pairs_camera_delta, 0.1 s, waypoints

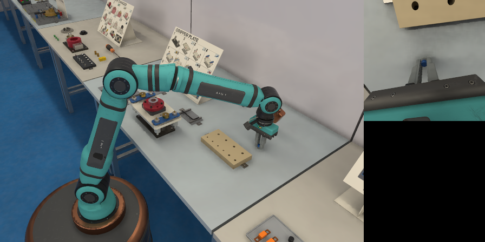R 329 101 1258, 0 80 60, -66 -45 61, 13. Base. Camera 1700, -1 -80 -59

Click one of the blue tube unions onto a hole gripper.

position x=-30 y=-38 z=-16 rotation rx=-0.2 ry=-0.3 rz=-0.3 grip=-13 | base forward=+0 left=-1 turn_left=+0.0
